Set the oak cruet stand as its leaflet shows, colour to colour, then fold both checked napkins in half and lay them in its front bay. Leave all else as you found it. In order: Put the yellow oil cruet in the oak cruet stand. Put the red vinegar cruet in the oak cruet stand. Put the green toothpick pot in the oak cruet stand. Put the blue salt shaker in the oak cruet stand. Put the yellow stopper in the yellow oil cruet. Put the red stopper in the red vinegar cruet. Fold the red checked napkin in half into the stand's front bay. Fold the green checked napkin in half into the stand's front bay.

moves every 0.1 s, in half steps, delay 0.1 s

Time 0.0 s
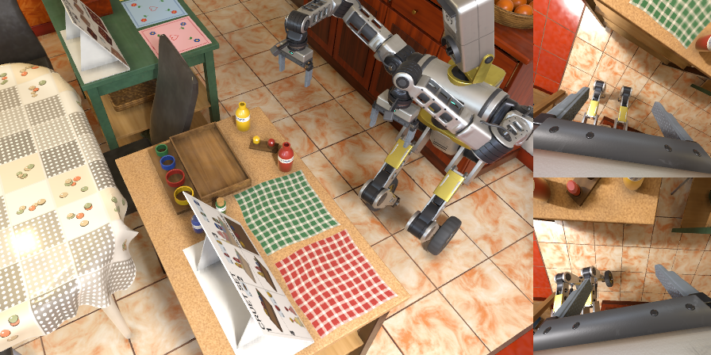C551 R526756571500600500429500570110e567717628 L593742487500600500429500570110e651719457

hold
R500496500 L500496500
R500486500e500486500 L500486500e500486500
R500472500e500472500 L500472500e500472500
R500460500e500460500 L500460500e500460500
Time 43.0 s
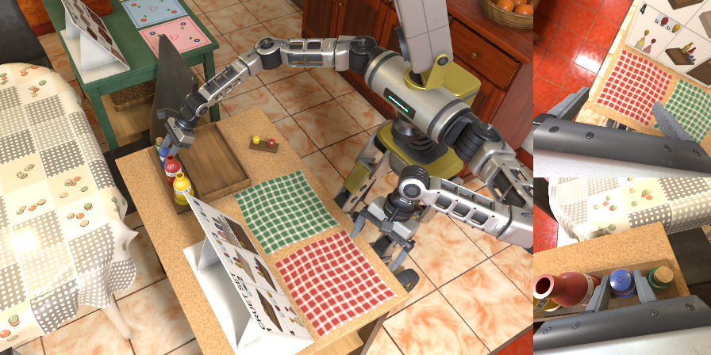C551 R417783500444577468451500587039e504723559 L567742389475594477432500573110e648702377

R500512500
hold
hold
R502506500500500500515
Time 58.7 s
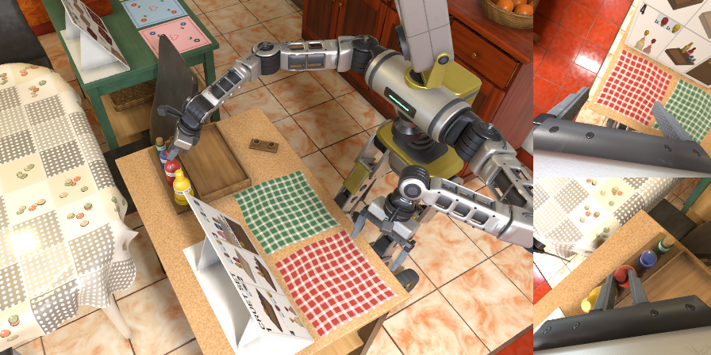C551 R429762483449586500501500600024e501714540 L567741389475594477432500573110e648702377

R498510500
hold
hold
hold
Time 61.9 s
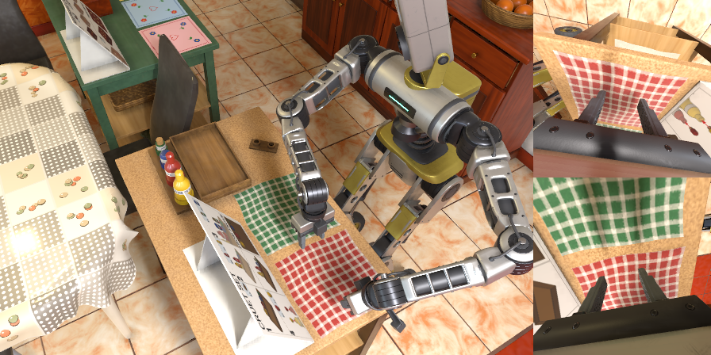C551 R537785419505600492587499549056e523731494 L561784377482592535411500454057e639717376

R511508489
hold
hold
hold
hold
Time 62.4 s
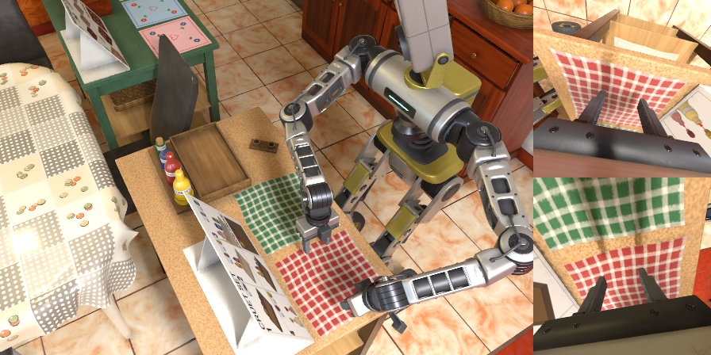C551 R539786417505599491588500548056e524732494 L561785377480591536412500452057e639718376

R504520502 L502520502
R508538505e504514502 L506538503
R508546505500502500500e504516504 L508546503
R508540503 L508540503500502500500
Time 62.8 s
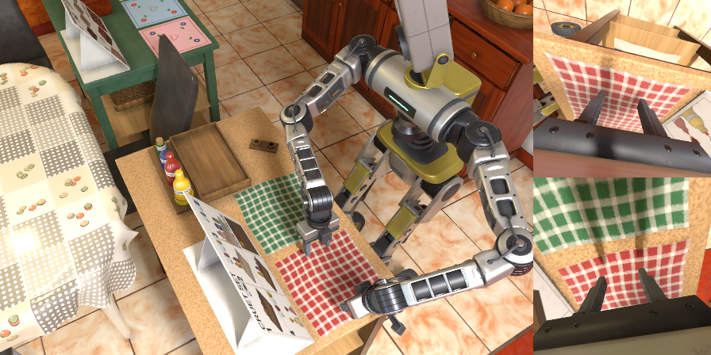C551 R540792418505599491588500547056e525734494 L562791378480591536412500452057e639720376

R506532503 L504532502
R502522500 L502522500
R500512500 L500512500
R500508500500500500490 L500508500500500500490
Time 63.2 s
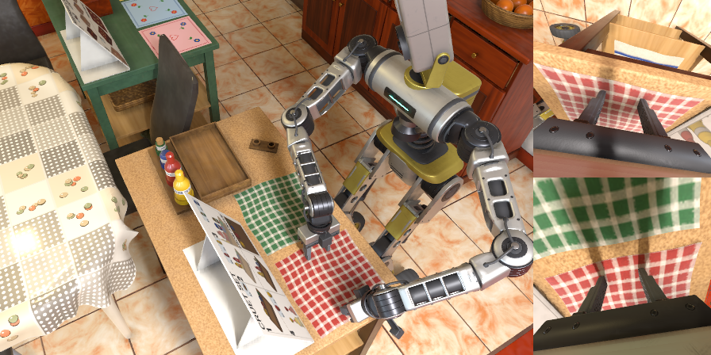C551 R541797418505599491588500547056e526737494 L562796378481591536412500453057e638721377

L500508500500500500490
R498510500500500500490 L500508500500500500490
R498508500500500500490 L500508498500500498490
R498508500500500500490 L500508498500500498490
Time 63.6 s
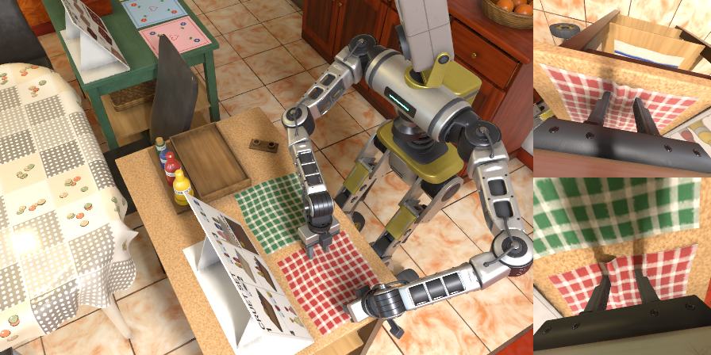C551 R541797418505599490588500547038e526737494 L562796378481591536412500453038e638722377

R498508500502502500490 L500508498500500500490
R498510500502502500490 L502508500500500500490
R498508500500500500490 L502508500500500498490
R498508500500500500490 L502508500500500498490
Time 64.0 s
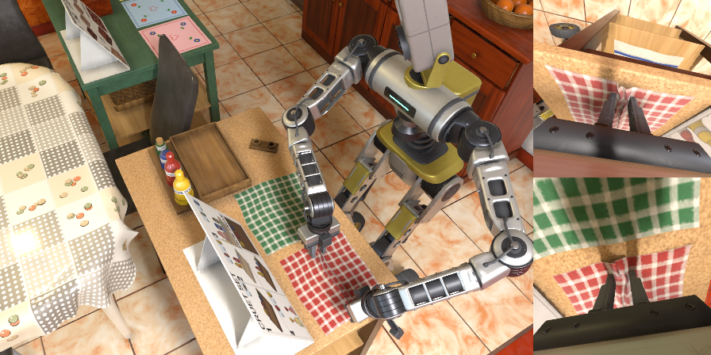C551 R541797418505599491588500547020e526737494 L562796378481591536412500453020e638722377

R498508502500500500490 L502508500500500500490
R498510502500500500492 L502508500500500500494
R500510502502500500495 L502508500500500498495
R502508502 L502506500
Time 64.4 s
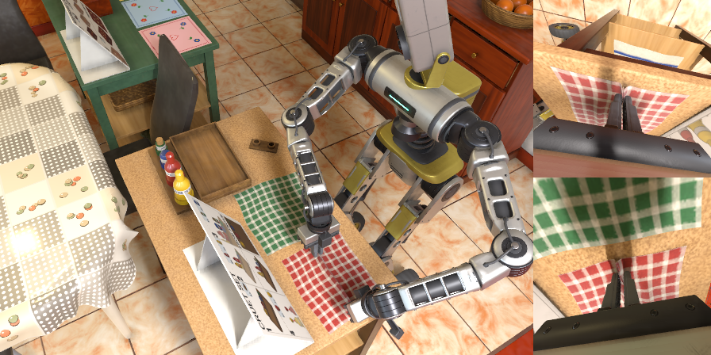C551 R540796418505599490588501547004e526737494 L562796378480591536412499453003e638722377

R502504502 L502502500
R502496502 L502494500
R500486502 L502484500
R500478502 L500476500500500500495
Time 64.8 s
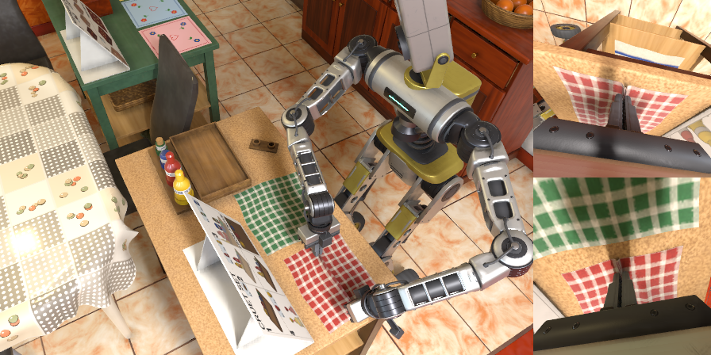C551 R541795418505599491588500547003e525736494 L562794378481591536412500453003e639721377

R500484502 L500482500
R500494500
hold
hold
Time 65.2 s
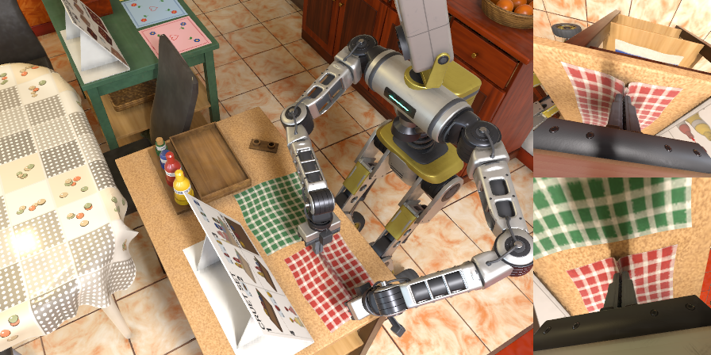C551 R541793418505599491588500547003e525735494 L562792378481591536412500453002e639720376

R500478500 L500480500
R500454500 L500456500
R500428500 L500428500
R500412500e486454499 L500410500
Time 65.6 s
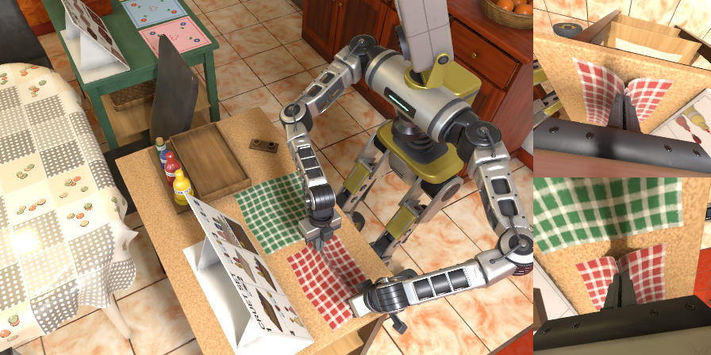C551 R541784418505599491588500547003e524731494 L562783378481591536412500453002e641717376

R500402500e488448495 L502400500
R500402500e493448493 L500402500
R500414500 L500414500
R500428500e502478496 L500428500e500472500
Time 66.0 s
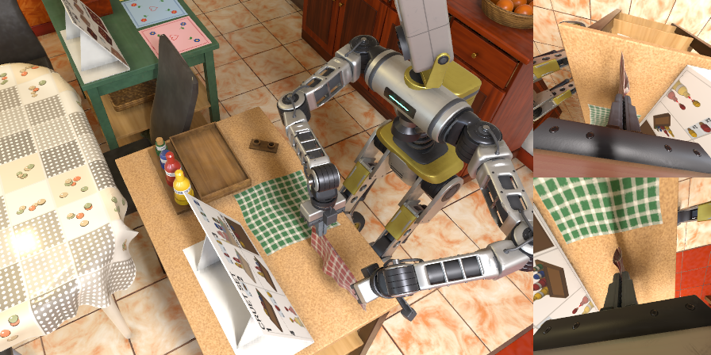C551 R541763418505599491588500547003e522720493 L562763378481591536412500453002e643711376

R500448500e500474498 L500448500
R500468500e498472500 L500468500
R498486500 L500486500
R500496500
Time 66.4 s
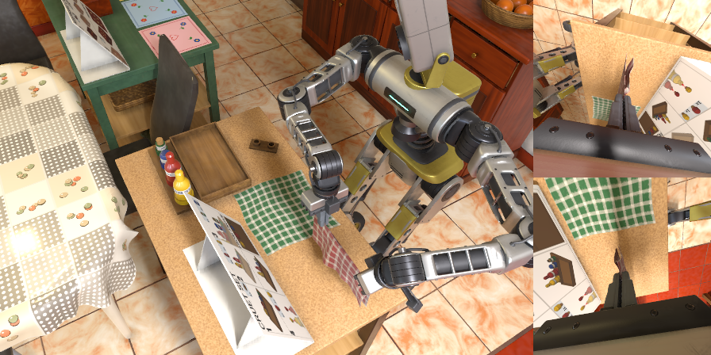C551 R541755418505599491588500547003e522716492 L562755378481591536412500453002e643708376

R500500500
hold
hold
hold
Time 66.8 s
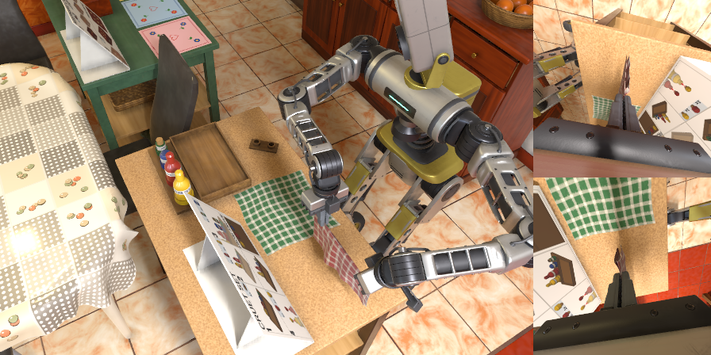C551 R541755418505599491588500547003e522716492 L562755378481591536412500453002e642708376

hold
hold
B500500495
B500500481
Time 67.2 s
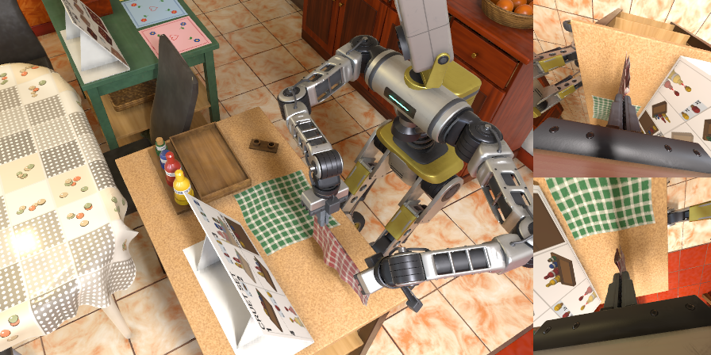C551 R540755419505600491588500547003e522716492 L562755378481591536411500454002e642708376

L498500500 B500500464
R498500502 B500500448
R498500504 L498500502 B500500439
B500500436
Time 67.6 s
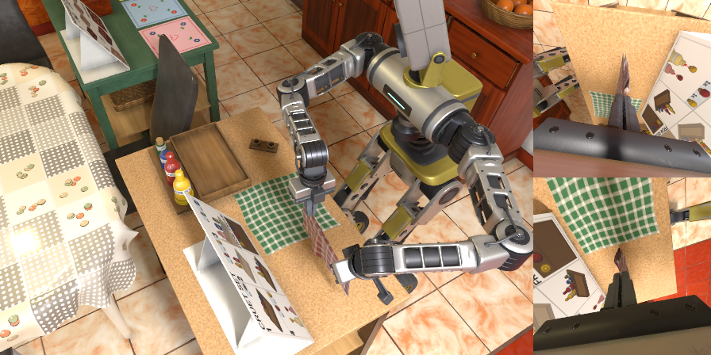C551 R529755430503599491594500534003e521716506 L544755387487591539406500467002e623708374

B500500439
B500500448
B500500462
R500500498 B500500480
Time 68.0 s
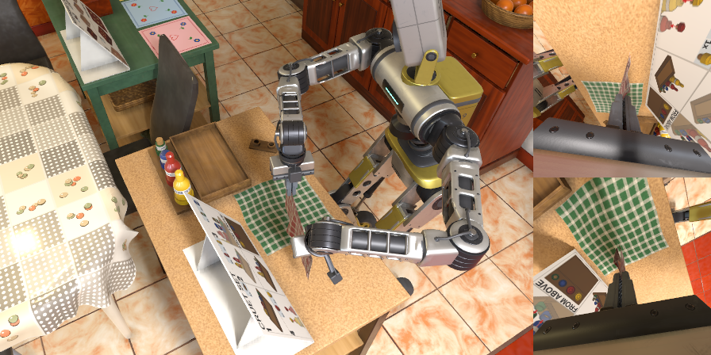C551 R518755445502599490598500519003e522716521 L527755400493591540402500482002e603708374

hold
R502500496 L502500496
hold
hold
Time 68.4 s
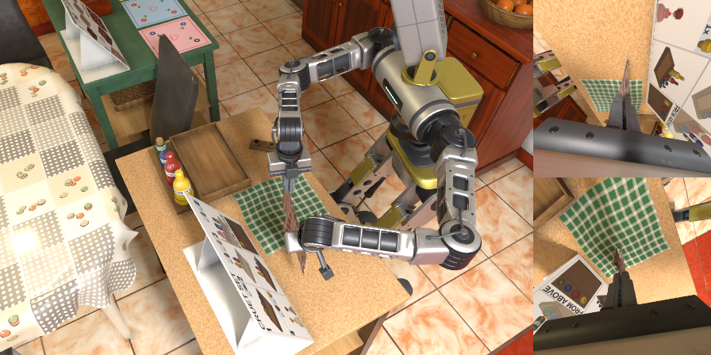C551 R518755446502599490598500518003e523716521 L526755401493591540402500482002e602708374

hold
R500500500
hold
hold
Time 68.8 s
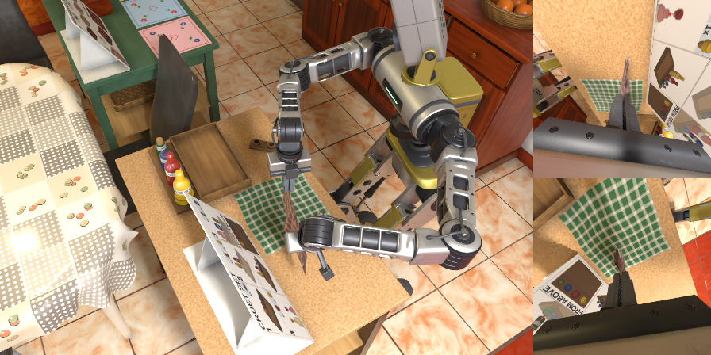C551 R518755446502599490598500518003e523716521 L526755401493591540402500483002e602708374

R482500516500498504500 L484500519500498504500
R460502536497496510500 L466500537497496510500
R436502556497494516500 L446502559497494516500
R423502569496492520500 L435502574496492522500
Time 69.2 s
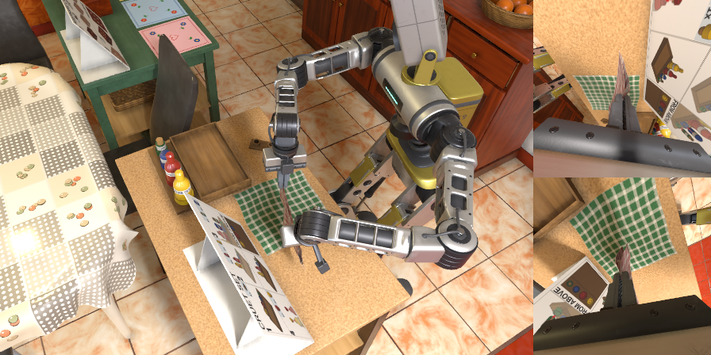C551 R510756453495599489598507520003e520717529 L520755408486591539402494480002e598708375

R417502575496492522500 L428502580494492524500
R417502575494492522500 L426502581494492524500
R417502575494492522500e488498585 L426502583496490524500e445494525
R417502575494492522500 L428502582496490524500
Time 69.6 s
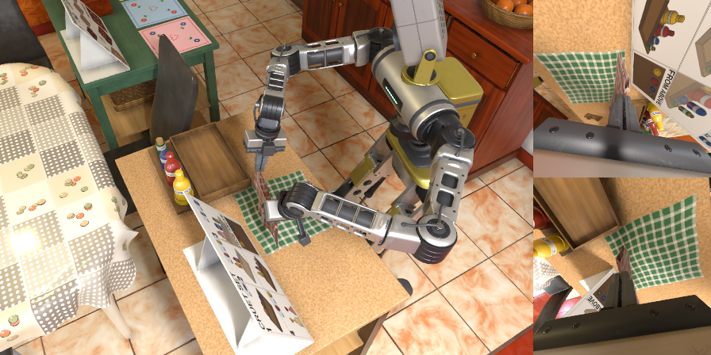C551 R492756469480597484594523525003e516717547 L504756426469589533406477474002e588708379

R417500575494492522500 L428500582494490524500
R417502575494492522500 L428500582492492521500
R417502575494490522500 L426500581492492523500
R417502575494490520500e511506571 L426500579492490523500
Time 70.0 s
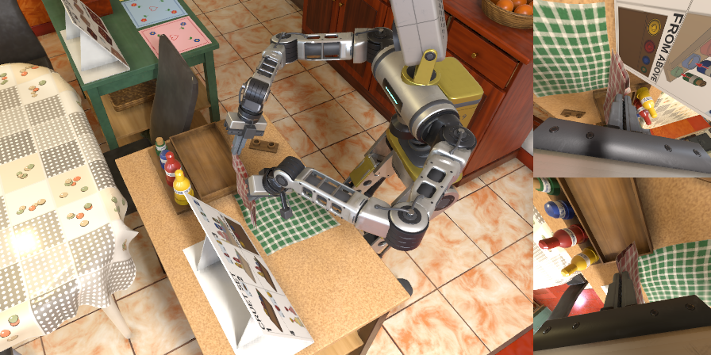C551 R474757485466591478587539530003e517719564 L488756444452584527413460470002e574707388

R417498575492492521500e514504568 L426500579492490523500
R417500575492492521500e518506566 L426498579492490523500
R417500575490492521500 L428500580492490521500
R417500575490492521500 L428500578490490521500
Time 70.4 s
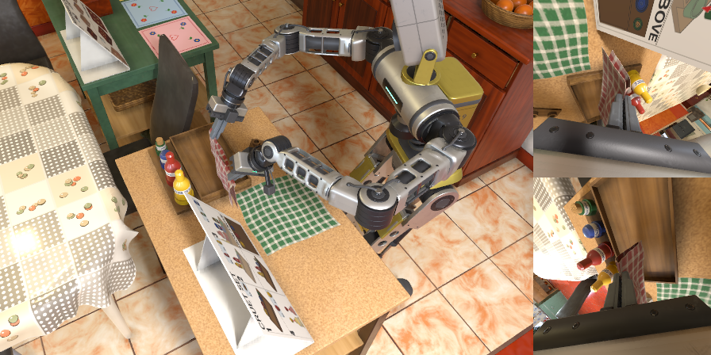C551 R456756501454584470577554533003e520721578 L473756461438576518423445467002e560708402

R419500575490492519500 L426500577490490523500
R419500571492492519500 L429502572490492521500
R425508555492494517500 L435514552492494517500
R432518538493494513500 L441526527495494512500
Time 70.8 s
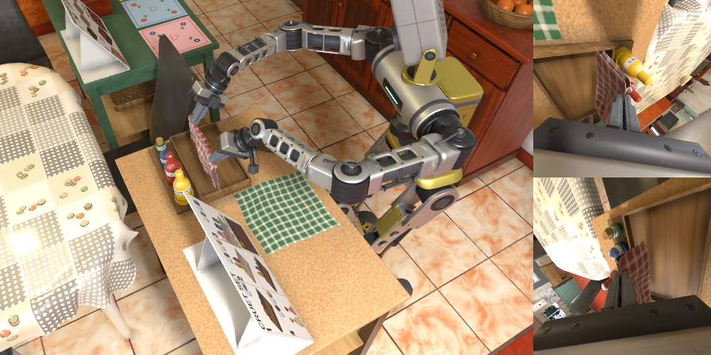C551 R439757516445574462567566533003e523724585 L458757476427568510433433467002e550711421

R445532513495496508500 L452538502495496506500
R456542494 L463542488498498504500
R477544492e492512473 L485542491
R496540498e501510494 L506540499500500498500
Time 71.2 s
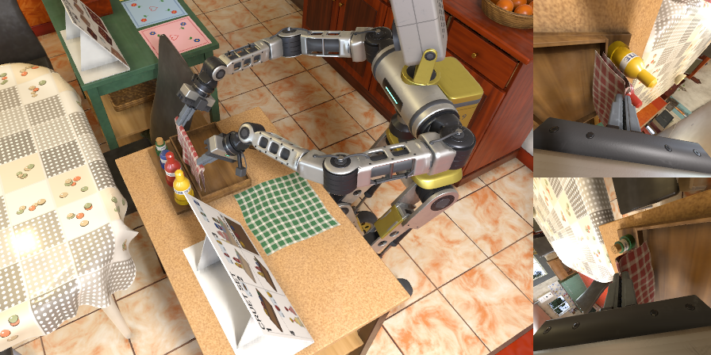C551 R430765517444572459565569533003e522727579 L451765477425566508436431467002e548716428

R519536512502500498500e508510517 L525536510500500496500
R536536519504500496500 L537534515503498494500
R542536524505500494500 L542534520503498492500e503508492
R542536522503500492500 L540534520503500492500e505506490
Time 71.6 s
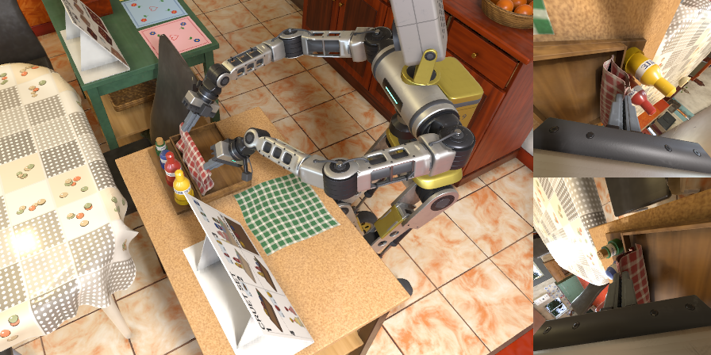C551 R436773520446574461566567534003e524729584 L458773480428568509433434466002e549719427

R542536522503500492500 L538536520503500494500e505512492
R540536520505500492500 L537536517503500494500e502514496
R534538519505500492500 L535536515503500492500
R533538517503500494500 L531538515505500492500
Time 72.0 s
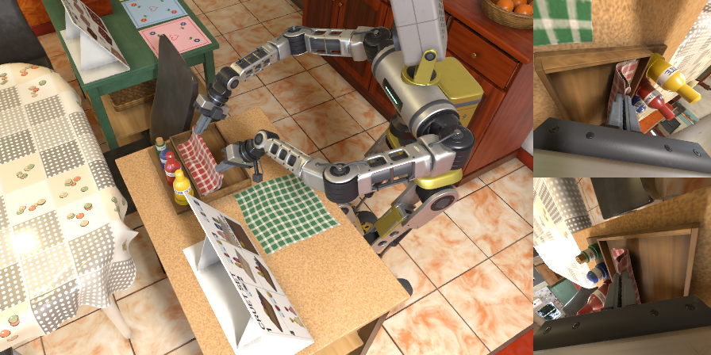C551 R445781525450578463570562536003e528731590 L466780484431572510430438465002e549722426

R531538517503500494500 L529538515505500494500
R529538515503500494500 L529536515503500494500
R523532512503500494500 L525530510501500494500
R519524510503500494500 L519524510502500496500
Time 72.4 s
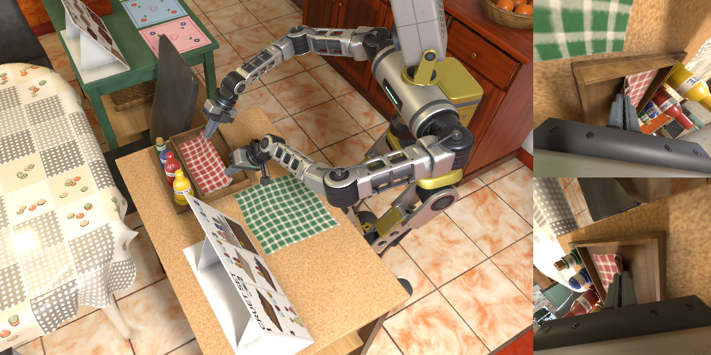C551 R451789528453581464572559537003e531733594 L472788487434574512428442463002e550726426

R511514507 L510514505
R504504502500500500519 L504504500500500498520
R502496502 L502494500
R506492503 L506490503
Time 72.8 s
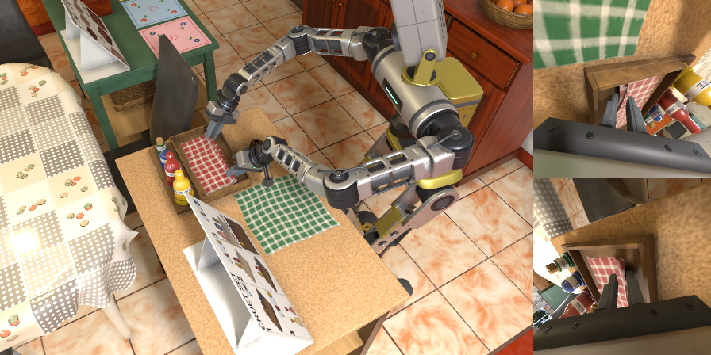C551 R452790529454581464572558537021e532733595 L473789487435575512427443463022e550727426

R513482507 L513480507500500500500
R517466510 L517466512
R523456510502500498500 L523456514500500498500
R525450512503500494534e506470521 L527452515503500494534
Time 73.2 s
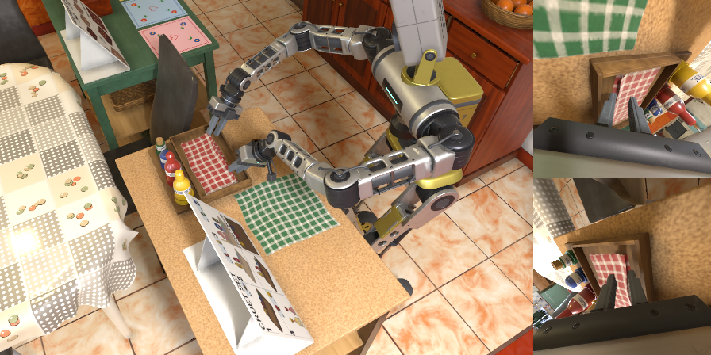C551 R456784531454582465573557538022e534731599 L477783490435575513427443463022e550723424

R525442512507500487500 L525444512507500489500
R525438512510500479500 L523438512510500481500
R521436510512500475500 L521436510512500475500
R519436510515500473500 L519436510515500473500
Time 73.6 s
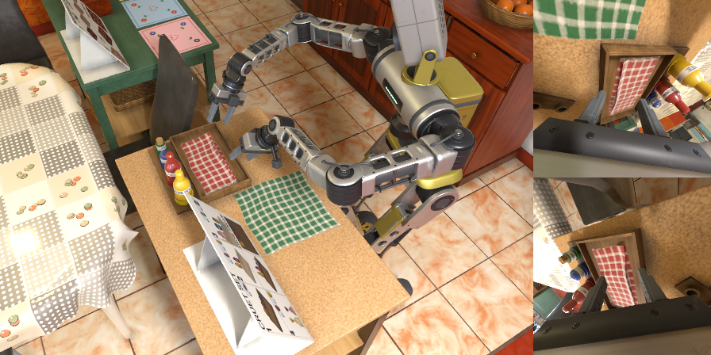C551 R461771533465589471580545541056e532724599 L482770492445582518420456459056e550716422

R517442508512500475500 L517442510512500475500
R514452505510500479500 L515454509510500479500
R510466505507500485500 L509468507507500485500
R506478503505500490500 L506480503505500490500
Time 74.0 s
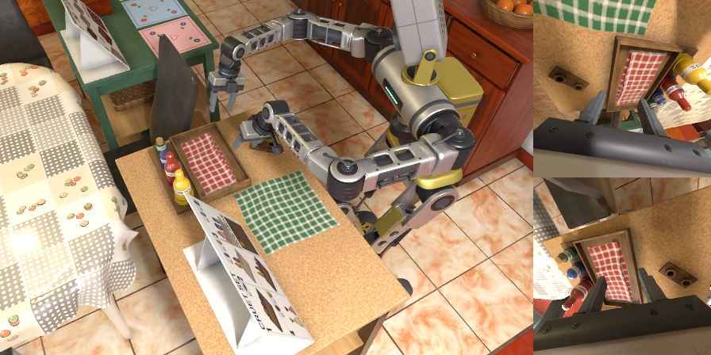C551 R464760535480595478585528543056e528719595 L485760494459588525415472456056e550711422

R502490500503500494500 L502490500
hold
R500502500
hold
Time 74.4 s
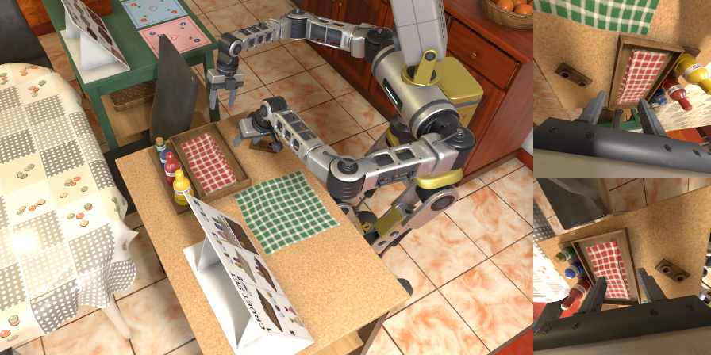C551 R464759535482596479586526544056e527718594 L485758494460588525414474456056e550711422

hold
hold
R514500481502500498500 L514508483502500498500
R530502461502500496500 L527518464503500494500
R546504436505500492500e486496477 L542528440505500492500
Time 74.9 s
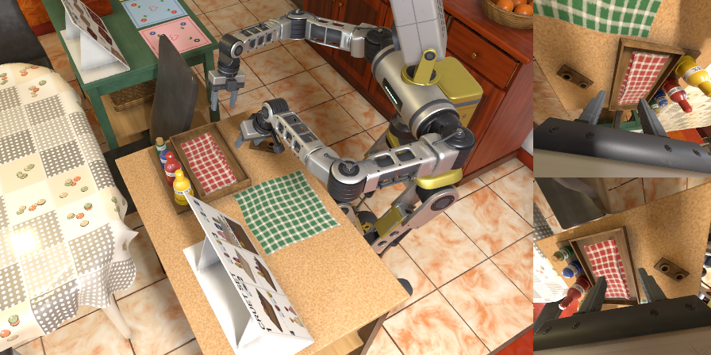C551 R467759531483596480586524544056e527718593 L488760490462589526414476456056e551712417

R558510421505500490500e479496464 L553534429505500490500
R564514414505500490500 L558538421505500490500
R564520414505500490500 L560538419505500490500e555512423
R562528415505500488500 L560540419505500490500
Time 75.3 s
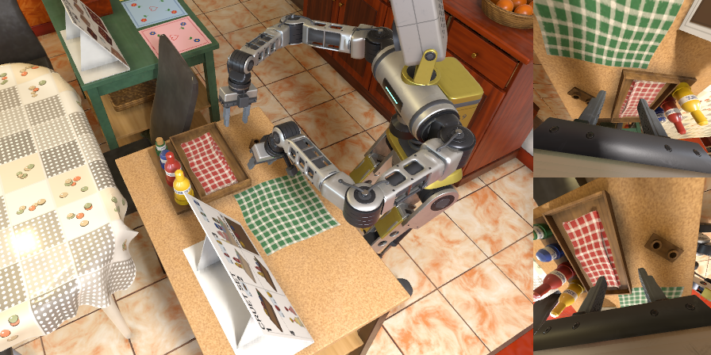C551 R480762513490598483588516545056e522719584 L500768474467590530412483455056e562716400

R562534417505500488500 L560538419505500490500
R560542419505500490500 L560538421505500488500
R557548423505500490500e487518441 L560538421503500488500
R555554425505500490500 L560538419503500488500
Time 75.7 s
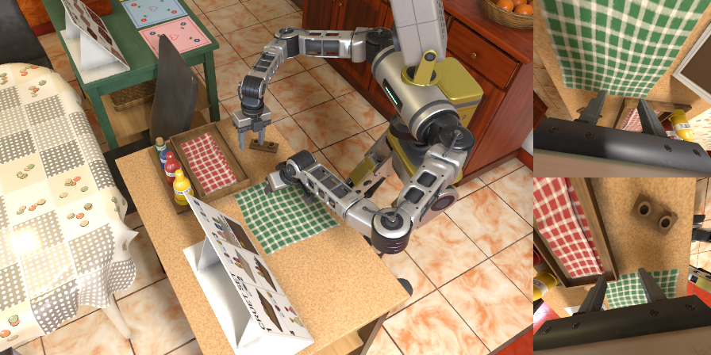C551 R493771496498599488589508545056e518723570 L513776457474591533412491454056e577719386

R553556429503500492500 L558536421505500490500
R548556436503498492500 L551534430505502492500
R539548447503500494500 L544528442503502492500
R528534462502500496500 L532520459503500494500
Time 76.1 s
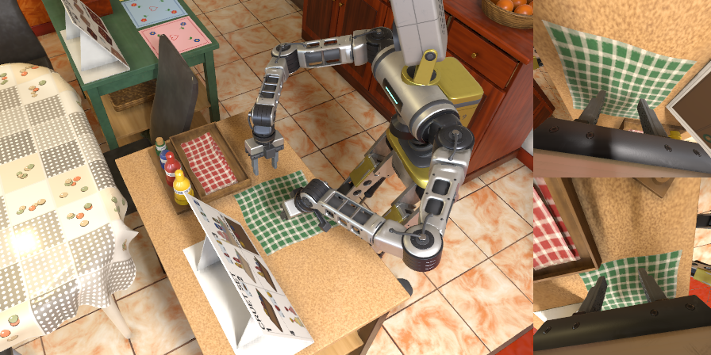C551 R504783482504599490589501545056e518729557 L524783441480591536411498455056e592721378

R518522478 L521512474
R509510489 L509506487500500498500
hold
R498500500
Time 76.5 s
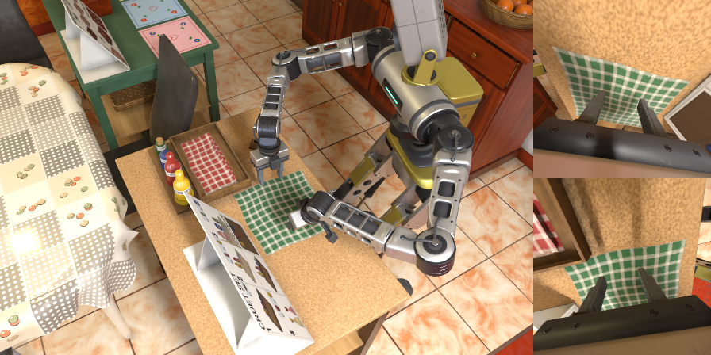C551 R506786479504600491589500546056e518731554 L527785438481591536411500455056e595721377

hold
hold
hold
R504518502500502498500 L500520500
R508538503 L502538500500502500500
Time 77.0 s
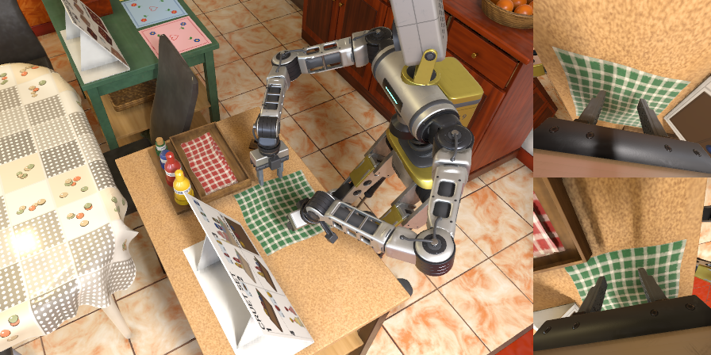C551 R506786479504599491589500545056e518732554 L527785438481591536411500454056e595722377

R508546503500502500500 L504546500
R506540501 L504540500500502500500
R504532502500502500500 L504532500500502500500
R502522500e502504500 L500522500
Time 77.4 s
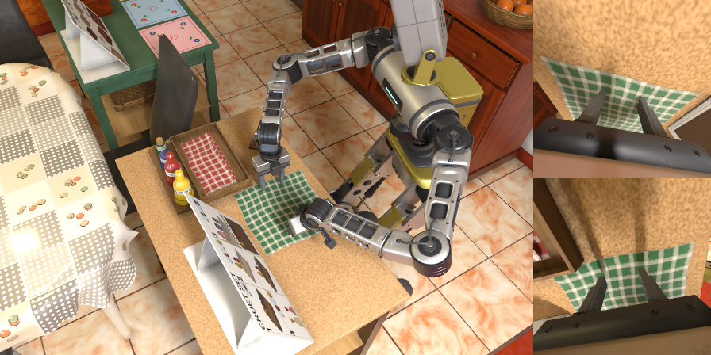C551 R507795479505599491590500544056e520736555 L528794438482591536410500456056e595725378

R500512500 L500512500
R500506500500500500490 L500506500500500500490
R500508500 L500508500
R500508500500500500490 L500508500500500500490
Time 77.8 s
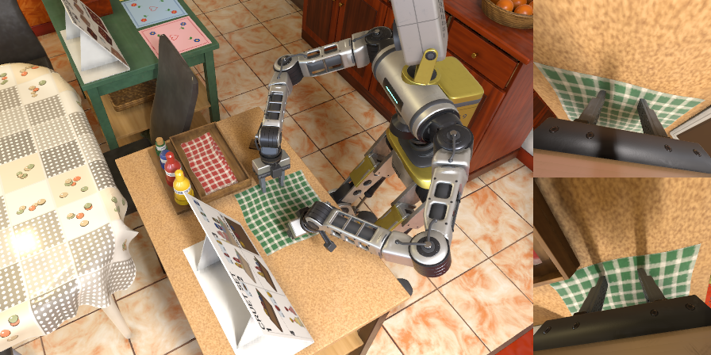C551 R508797479505599491590500544046e520736554 L528796438482591537410500456047e594725378

R500508500500500500490 L500508500500500500490
R500508500500500500490 L500508498500500498490
R500508500500500500490 L500508498500500498490
R498508500500500500490 L500508498498500500490
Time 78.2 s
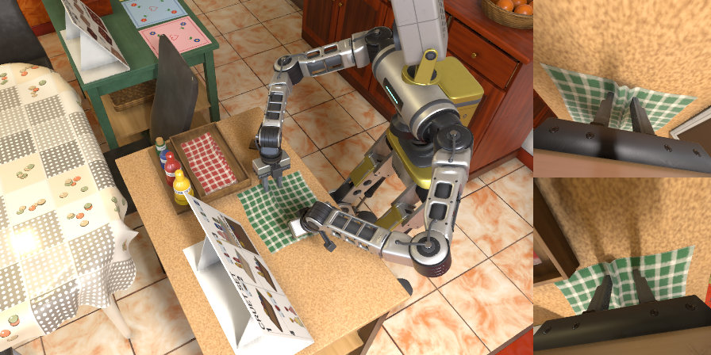C551 R508797479504599491590500544028e520736554 L528796438482591537410500456029e594726378

R498508500500500500490 L500508498498500500490
R500508502500500500490 L500508500500500498490
R500508502500500500490 L500508500500500498490
R498508500500500500494 L502508500500500498494
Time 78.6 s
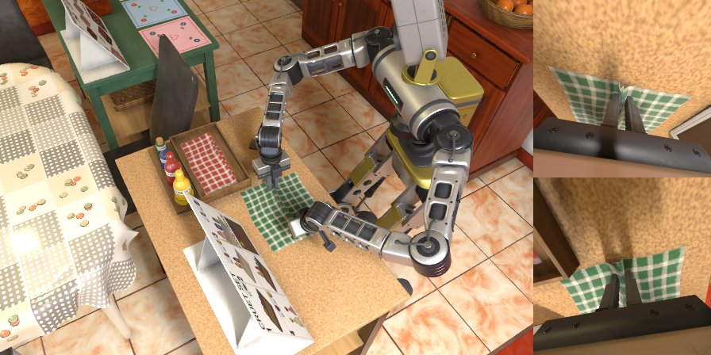C551 R508797479504599490590500544009e520736555 L527796438482591537410500457010e594726378

R498508500500500500495 L502508500500500498495
R498506500 L502506500
R498502502 L502502500
R498494502 L502494500
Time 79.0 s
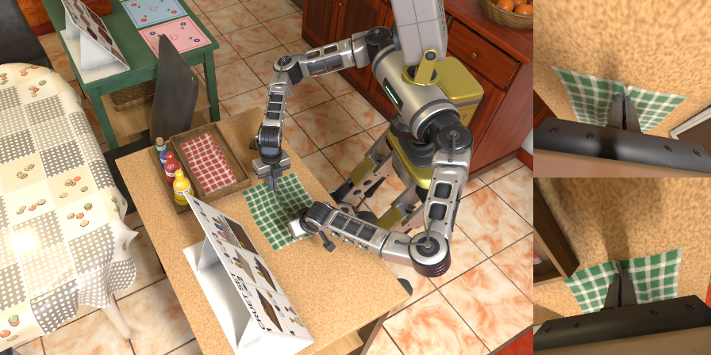C551 R508796479505599490590500544003e520736555 L527796438482591537410500457003e594726378

R500484500 L502484500
R500476500 L500476500
R500482500 L500482500
hold
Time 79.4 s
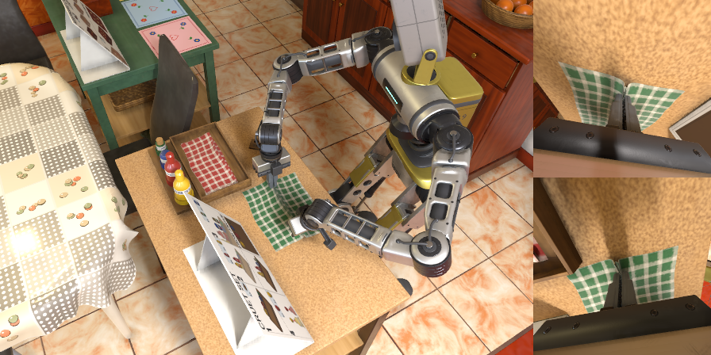C551 R508793479504599490590500544003e519735555 L528792438482591537410500457003e595724378

R500500500 L500500498
hold
hold
R500476500 L500476500
R500448500 L500448500e503474494
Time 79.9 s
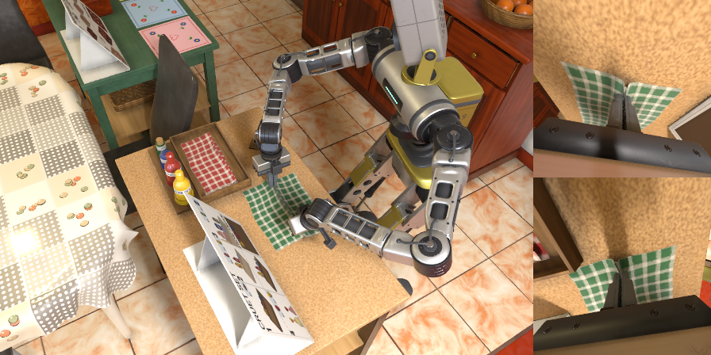C551 R508791479505599490590500544003e519734555 L528790438483591537410500457003e595724378

R500418500 L500418500
R500400500e486446497 L500400500498500500500
R498390502 L498390500
R491392505500500502500 L493394505500500502500
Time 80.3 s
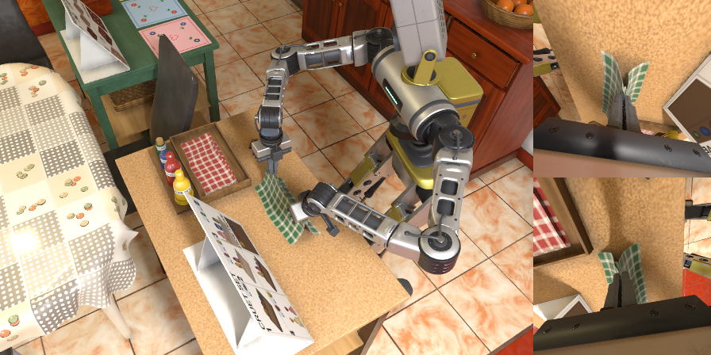C551 R507771479504599490590501544003e517724555 L527770438482591536410500456003e596715376

R466412521497500508500 L468412521495500508500
R436434536492500517500 L438434536492500517500
R415466548490500523500 L415464548488500523500
R405490553487498527500 L405488553487500527500
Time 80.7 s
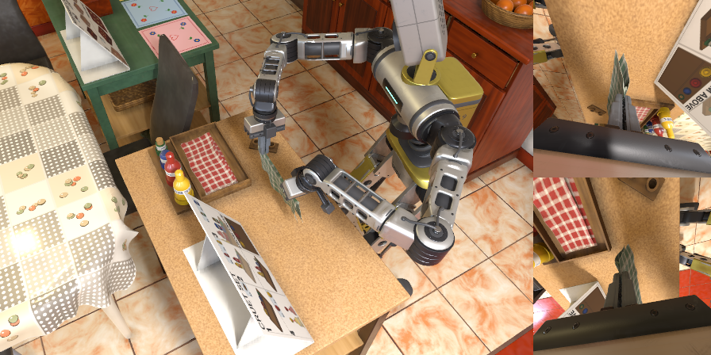C551 R496756486493599485589513543003e516717562 L516755445472591531411487457003e586711380

R398502557485498527500 L400502557487498527500e419494549
R398504559485500527500 L398504559485498529500
R398504557487500529500 L398504559485498529500
R398502557487500529500 L400504557485500529500
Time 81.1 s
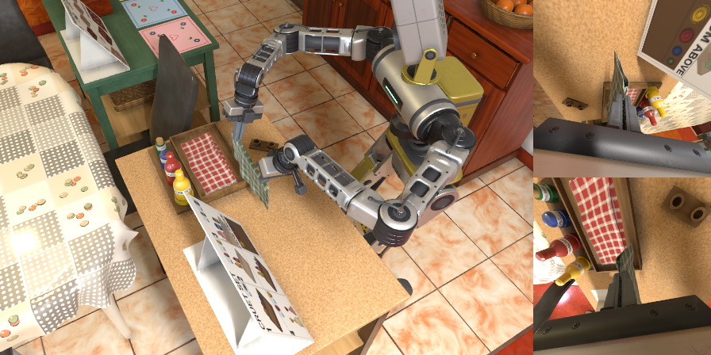C551 R474756498474593475584535542003e519719576 L494755457454586522416466458003e569710392

R400500557485498529500 L400504557485500529500
R400500557485498529500e516508542 L400502557487498529500
R400500557487500529500 L400502557487498531500e444504579
R402500555487500527500 L400502555485500529500
